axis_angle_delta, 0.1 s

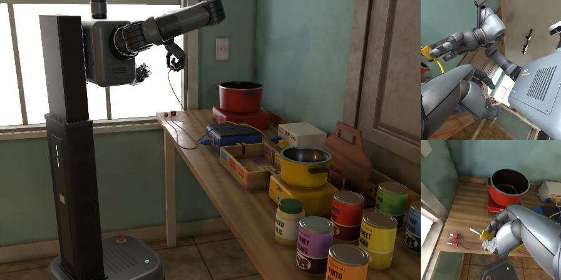R 434 50 286, 3 52 -85, 71 -61 -35, 15, tips 17 29 123, 25 61 125, 6 60 124, -14 43 56. L 249 79 271, -77 -63 -4, -53 68 -50, 24, tips 17 -19 123, 26 -74 125, 6 -44 75, -13 -40 66. Base. Camera -749 -1589 574, 62 72 -31, 76 -65 1

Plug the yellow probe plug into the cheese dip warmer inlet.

right position: 0.0 0.0 0.0; rotation: 0.15 0.99 -0.02 0.1; gripper: 0.0; thumb: 0.4 2.2 -0.7; index: -0.1 -1.3 -0.5; middle: 0.0 -1.0 -0.5; ring: 0.0 0.0 0.0
left position: 0.1 -0.1 0.0; gripper: 2.4; thumb: 0.0 0.1 0.0; index: 0.0 0.1 0.0; middle: 0.0 0.0 0.0; ring: 0.0 0.0 0.0
base: 0.0 0.0 -4.3
